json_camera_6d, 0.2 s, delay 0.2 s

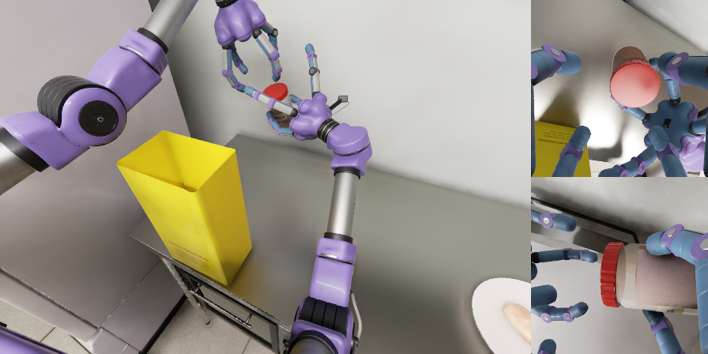R 45 -238 728, -61 -61 50, -41 79 46, 187, tips 0 -148 155, 57 -5 179, -3 59 180, -139 0 161. L -20 -300 693, 35 57 75, 66 -71 24, 116, tips 0 68 179, 67 0 179, 0 -67 179, -67 0 179. Camera 668, -6 -74 -67
{"right": {"position": [0.045, -0.238, 0.728], "rotation": [0.680, -0.078, 0.729, -0.406, 0.789, 0.462], "gripper": 0.187, "thumb": [0.000, -0.148, 0.155], "index": [0.057, -0.005, 0.179], "middle": [-0.003, 0.059, 0.180], "ring": [-0.139, 0.000, 0.161]}, "left": {"position": [-0.020, -0.300, 0.693], "rotation": [-0.669, -0.410, 0.620, 0.658, -0.715, 0.237], "gripper": 0.116, "thumb": [0.000, 0.068, 0.179], "index": [0.067, 0.000, 0.179], "middle": [0.000, -0.067, 0.179], "ring": [-0.067, 0.000, 0.179]}}

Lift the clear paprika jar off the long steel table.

{"right": {"position": [0.025, -0.256, 0.725], "rotation": [0.677, -0.105, 0.728, -0.386, 0.793, 0.472], "gripper": 0.172, "thumb": [0.000, -0.148, 0.155], "index": [0.030, 0.012, 0.170], "middle": [0.014, 0.028, 0.170], "ring": [-0.139, 0.000, 0.161]}, "left": {"position": [-0.012, -0.299, 0.693], "rotation": [-0.558, -0.518, 0.648, 0.752, -0.646, 0.131], "gripper": 0.116, "thumb": [0.000, 0.068, 0.179], "index": [0.068, 0.000, 0.179], "middle": [0.000, -0.068, 0.179], "ring": [-0.068, 0.000, 0.179]}}
